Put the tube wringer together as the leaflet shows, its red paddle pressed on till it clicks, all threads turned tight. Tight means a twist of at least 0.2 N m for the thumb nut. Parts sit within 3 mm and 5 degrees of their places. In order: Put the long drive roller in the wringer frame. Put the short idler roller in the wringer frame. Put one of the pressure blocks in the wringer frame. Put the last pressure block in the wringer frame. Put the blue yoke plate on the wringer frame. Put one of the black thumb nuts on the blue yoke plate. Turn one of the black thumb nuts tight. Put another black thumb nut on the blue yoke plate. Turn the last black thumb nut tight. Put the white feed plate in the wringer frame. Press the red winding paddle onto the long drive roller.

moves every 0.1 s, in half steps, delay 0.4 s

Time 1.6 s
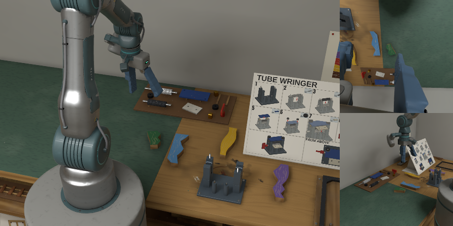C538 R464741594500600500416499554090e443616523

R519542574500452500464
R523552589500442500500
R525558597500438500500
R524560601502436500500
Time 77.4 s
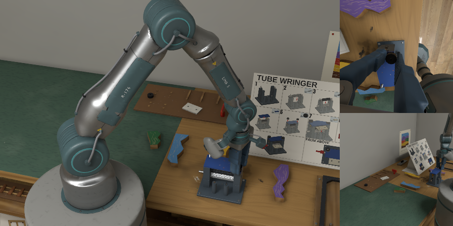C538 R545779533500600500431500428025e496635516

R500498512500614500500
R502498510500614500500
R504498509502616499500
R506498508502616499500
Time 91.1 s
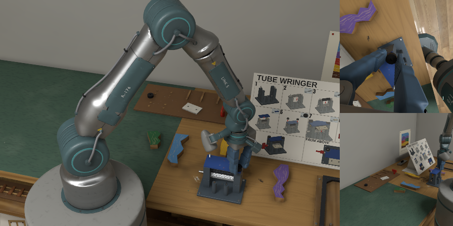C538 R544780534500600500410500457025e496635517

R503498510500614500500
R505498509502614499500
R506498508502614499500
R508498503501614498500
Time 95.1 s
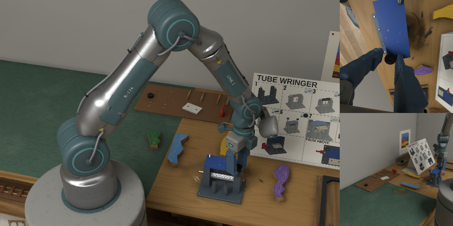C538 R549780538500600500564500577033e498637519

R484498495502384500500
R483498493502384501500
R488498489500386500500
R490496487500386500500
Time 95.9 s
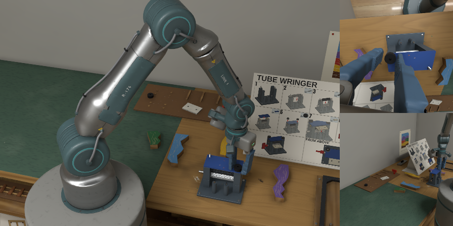C538 R544780537500600501415500553033e496635519

R502498486500388500500
R505498487500388500500
R509498489500386500500
R510496493500394500500
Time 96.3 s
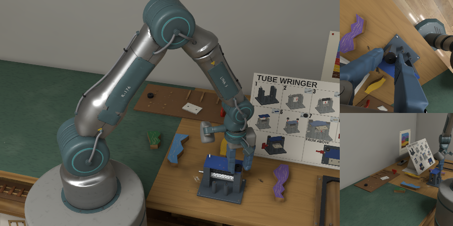C538 R544780534500600501403500475033e495635517

R505498497499432498500
R500498500499474498481
hold
hold
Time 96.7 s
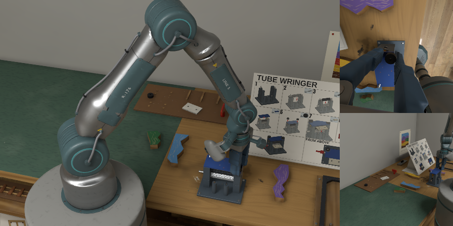C538 R545780532499600501453501412033e496635516

hold
R498496499502508499500
R494496502502546499500
R491496505500588500500
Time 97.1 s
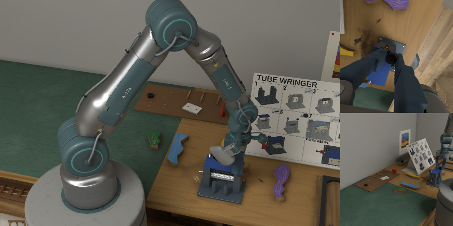C538 R546780532500600500472500404025e497635516

R488496507500610500500
R490496510502612499500
R492496512501612499500
R493496512500614500500
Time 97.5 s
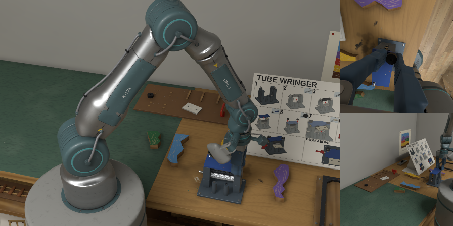C538 R546780532500600500451500413024e497635516

R496496511500614500500
R498496512500612500500
R501496512502612498500
R503496510501614498500
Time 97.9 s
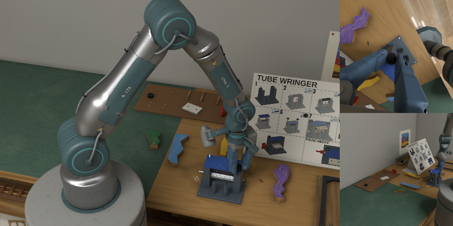C538 R544780534500600500403500476024e496635517

R505496509502614499500
R506496508500614500500
R506496505500616500500
R507496504500616500500
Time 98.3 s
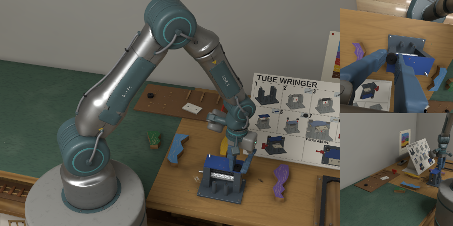C538 R545780536500600500417499555024e496635518

R508496500498616500500
R508496498498618500500
R507496495498618500500
R506496493498618501500
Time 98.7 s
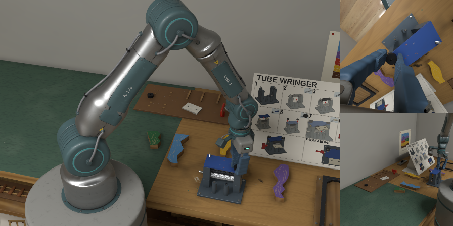C538 R547780538499600501486499599024e497636519

R504496492498620501500
R501496490499620501500
R500496488499618502500
R497496489497618501500
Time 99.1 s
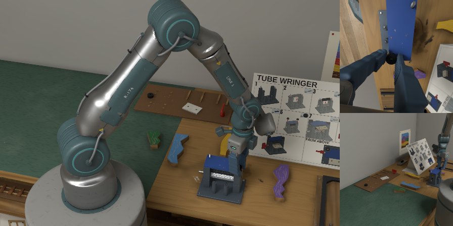C538 R549780537500600501565499576024e498637519

R495496489498620502500
R493496489500620502500
R490496491501618502500
R489496493501610502500
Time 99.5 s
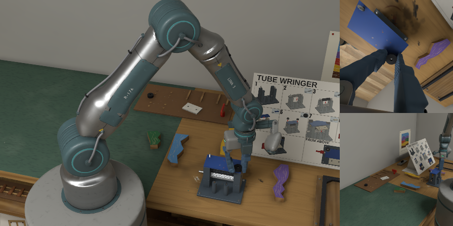C538 R550781535501600501600499499024e498637517

R492496497501570501500
R496496499500526503500
hold
R497496501500500500500
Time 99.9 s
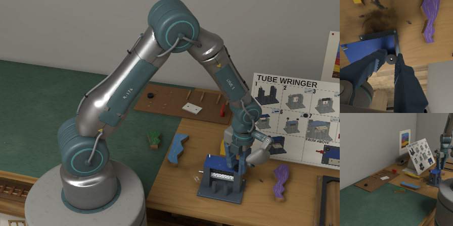C538 R549781532501600501565500424024e498636516

hold
hold
R497496501500500500510
R497496501500500500509
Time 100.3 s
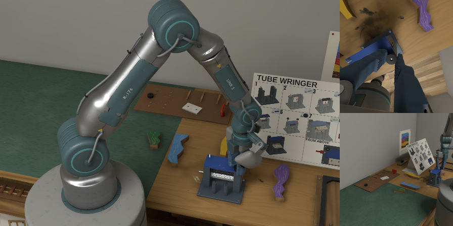C538 R548781532500600500547500412024e498636516

hold
hold
R499496502503490499500
R504496502503452499500
R509496505500408500500
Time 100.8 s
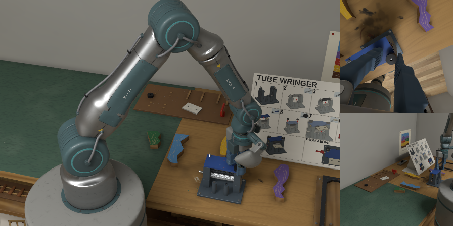C538 R549781532500600500547500412034e498636516

R508498509500386500500
R505498512501382499500
R500498512502380499500
R498496513501380497500
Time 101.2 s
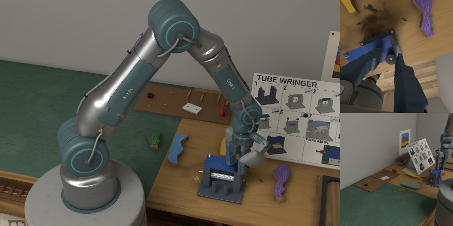C538 R549780532500600501565501424033e498636516

R495496514500380498500
R492496515500382498500
R489498513500382500500
R487498509502382501500
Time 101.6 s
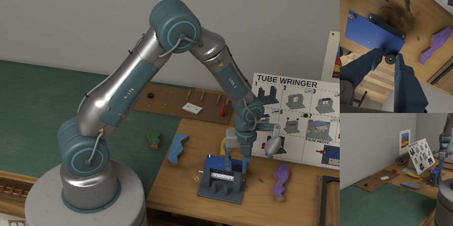C538 R551781535499600501600500501033e499637517

R486498506501382501500
R483496504502382499500
R481496501502382499500
R482498499502384500500
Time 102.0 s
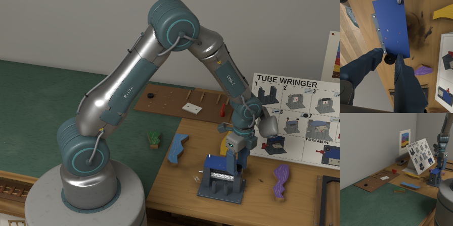C538 R550780538500600500572500570033e498637519

R484498495500384500500
R486498492500384500500
R488496489500386500500
R489498488500386500500
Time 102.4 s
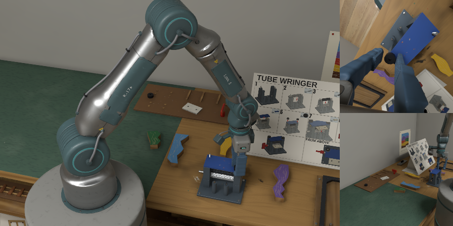C538 R546780539500600501483499599033e497636520

R492498486500386500500
R493498486500388500500
R496496484500388500500
R499498486500388500500
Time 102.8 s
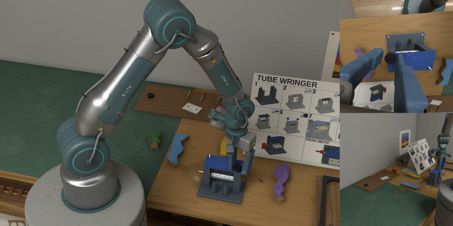C538 R544780537500600501415500553033e496635519

R504498487500388500500
R507498488500388500500
R508496488500388500500
R508498491500394500500
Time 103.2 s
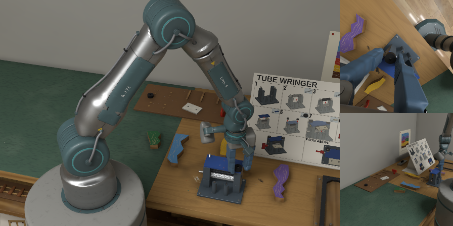C538 R543780534500600501403500474033e495635517

R505498497499432498500
R500498500499474498481
hold
hold
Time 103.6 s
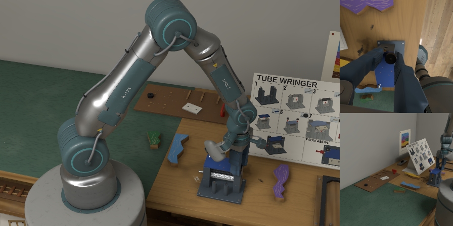C538 R545780532500600501453501412033e496635516

hold
hold
hold
R496496499502508499500
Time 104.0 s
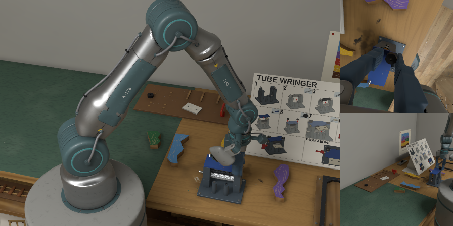C538 R546780532500600501472501404026e497635516

R492496502502546499500
R489496505500590500500
R488496507500612500500
R490498510502614499500
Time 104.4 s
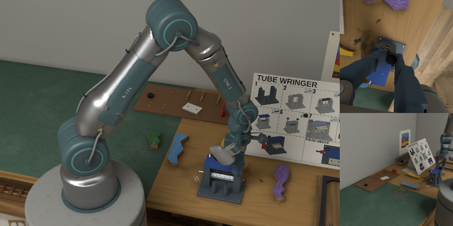C538 R546781532500600500471500404025e497635516

R492496512503614500500
R493496512502616501500
R496496511500616500500
R499496512500614500500
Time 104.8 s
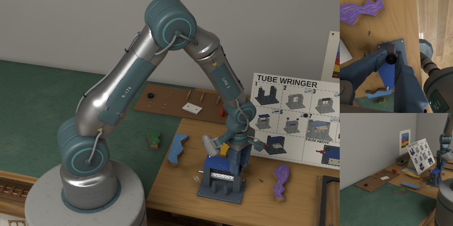C538 R545781533500600500420500440025e496635517

R501496512502614498500
R504496511501616497500
R505496509500616500500
R507496508500618500500
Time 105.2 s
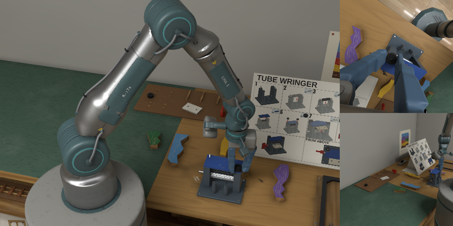C538 R544781535499600500402499520024e496635518

R508496506498618499500
R507496503498618499500
R508496500498618498500
R508496498498620500500
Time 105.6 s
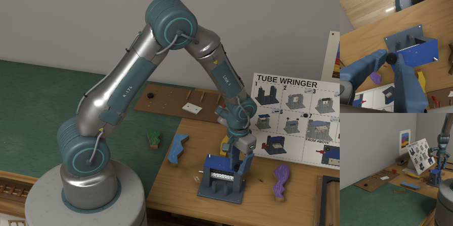C538 R546781537499600501450499586024e497636519

R507496494498620500500
R506496493498620501500
R504496492497622500500
R502496491497614500500
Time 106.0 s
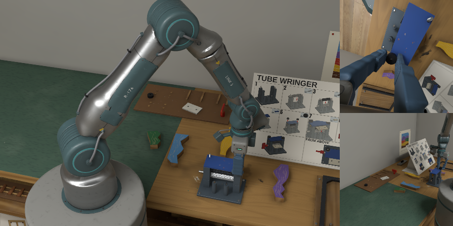C538 R548781538500600501533499594024e498637519

R499496493499574502500
R499496498500530500500
hold
hold
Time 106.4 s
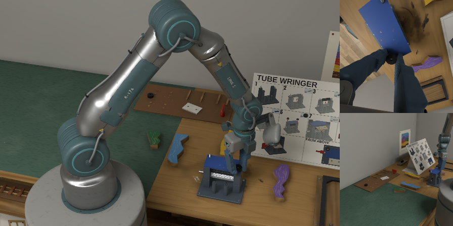C538 R550781536500600501589499545024e498637518

R498496502500504500510
hold
hold
hold
hold
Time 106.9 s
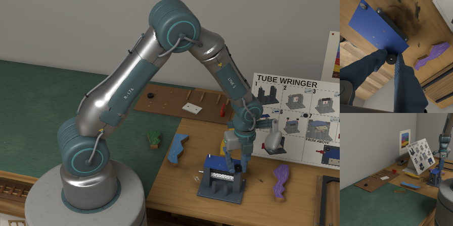C538 R550781535500600501599500515024e499637518

R498498498
R500496498
R500484498
R500470500
R498456500
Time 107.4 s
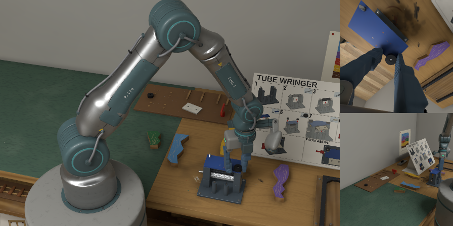C538 R550781536500600501599500514034e499637518

R496450499
R496456499
R498470500
R498486500
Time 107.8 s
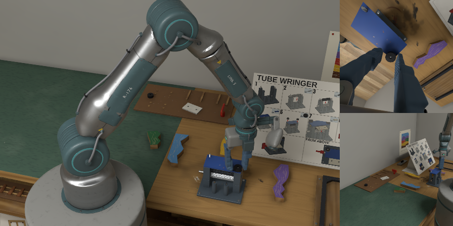C538 R551777535500600501599500514034e497636517

hold
hold
R490500513498492500500
R479502533498480500500
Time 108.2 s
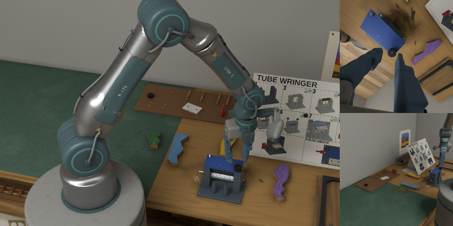C538 R551769535500600501599500514034e492632515

R461508562500464500500
R447512584500450500500
R437516600500440500500
R433518609502434501500
